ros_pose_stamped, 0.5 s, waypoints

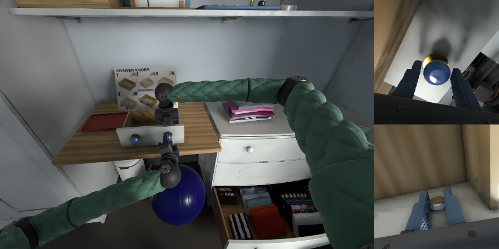R 753 -93 67, 0 0 -100, -15 -99 0, 22. L 692 -81 66, 99 -15 0, 5 31 95, 46. Base. Camera 148 -25 534, 78 -22 -58, -27 -96 0
right_pose: {position: {x: 0.7528, y: -0.0926, z: 0.0674}, orientation: {x: -0.997, y: 0.074, z: 0.000, w: 0.000}}
right_gripper: {position: 0.0224}
left_pose: {position: {x: 0.6918, y: -0.0814, z: 0.0660}, orientation: {x: 0.455, y: 0.542, z: 0.369, w: 0.603}}
left_gripper: {position: 0.0460}
base: {forward: 0.0000, left: 0.0000, turn_left: 0.000}

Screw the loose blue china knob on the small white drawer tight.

right_pose: {position: {x: 0.7528, y: -0.0926, z: 0.0676}, orientation: {x: -0.997, y: 0.074, z: 0.001, w: 0.000}}
right_gripper: {position: 0.0000}
left_pose: {position: {x: 0.6922, y: -0.0818, z: 0.0657}, orientation: {x: 0.456, y: 0.541, z: 0.370, w: 0.602}}
left_gripper: {position: 0.0060}
base: {forward: -0.0001, left: 0.0000, turn_left: 0.000}
